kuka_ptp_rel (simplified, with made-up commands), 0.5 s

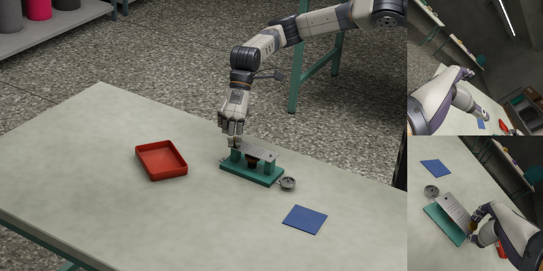R joints -37 56 44 103 70 -61 -9, 387 -585 88, 0 0 -100, 100 -6 0, 35, tips 15 22 124, 24 71 125, 6 72 125, -10 40 66, -22 39 59. L joints 31 17 -9 89 92 -53 30, 633 84 284, -8 -100 0, -99 8 -7, 96, tips 15 12 123, 21 -106 124, 4 -106 125, -13 -107 122, -28 -104 102. Torso joints 722. Base. Camera 1983 -362 1082, -84 -17 -52, -22 97 4

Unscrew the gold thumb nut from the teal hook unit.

R: PTP_REL {A1 15.02, A2 -0.90, A3 -16.34, A4 9.03, A5 -39.28, A6 -27.35, A7 66.46}
L: PTP_REL {A1 0.03, A2 -0.01, A3 0.00, A4 -0.06, A5 0.01, A6 -0.01, A7 -0.03}
